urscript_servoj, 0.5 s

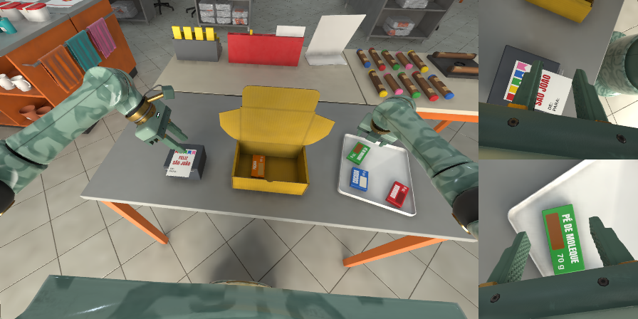R joints 53 37 -43 60 53 -84 -102, 628 -452 93, 37 -33 -87, -63 -77 2, 70. L joints 52 47 -46 101 115 -99 -14, 479 192 192, 4 -50 -87, -100 -9 1, 36. Torso joints 377. Base. Camera 127 4 605, 59 3 -81, 6 -100 0
servoj([0.9324, 0.6430, -0.7516, 1.0538, 0.9255, -1.4590, -1.7809]) # right
rq_move(94) # right
servoj([0.9138, 0.8150, -0.7991, 1.7541, 2.0144, -1.7328, -0.2413]) # left
rq_move(172) # left
set_torso([0.377])
set_base([0.000, 0.000, 0.0000])

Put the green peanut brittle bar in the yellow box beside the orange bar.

servoj([0.9028, 0.6755, -0.7427, 1.1168, 0.9400, -1.4821, -1.7563]) # right
servoj([0.9138, 0.8152, -0.7992, 1.7550, 2.0142, -1.7328, -0.2406]) # left
set_base([0.000, 0.000, 0.0003])
